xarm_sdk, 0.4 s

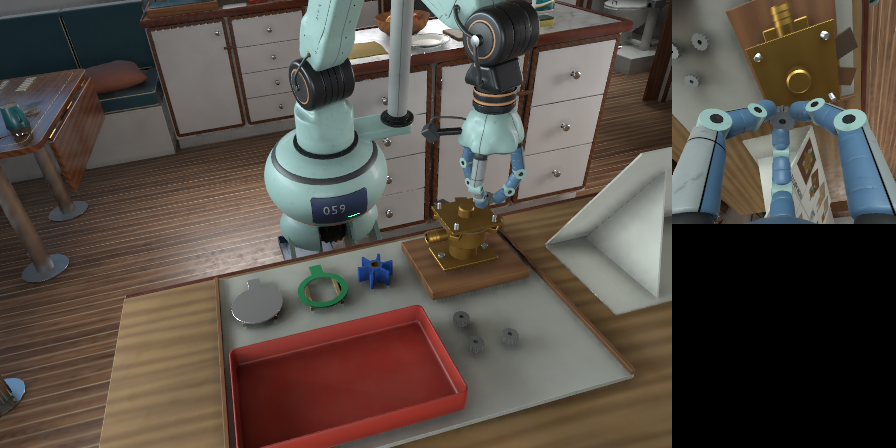R 465 156 166, -1 1 -100, -68 73 1, 18, tips 0 -17 146, 13 7 145, -18 6 146. Base. Camera 1073 -208 593, -81 15 -56, 24 97 -8
arm.set_servo_cartesian([465.0, 155.6, 165.6, 179.3, 0.2, -137.0])
arm.set_gripper_position(107)
arm.move_thumb(0.0, -16.9, 146.5)
arm.move_index(13.2, 7.1, 144.5)
arm.move_middle(-17.7, 6.3, 146.2)
base.move(0.0, 0.0, 0.0)

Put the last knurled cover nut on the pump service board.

arm.set_servo_cartesian([509.2, 142.2, 165.2, 179.5, -0.2, -187.8])
arm.set_gripper_position(15)
arm.move_thumb(0.0, -3.9, 140.0)
arm.move_index(1.7, -0.4, 138.0)
arm.move_middle(-1.2, -3.2, 136.7)
base.move(-0.1, 0.0, 0.0)
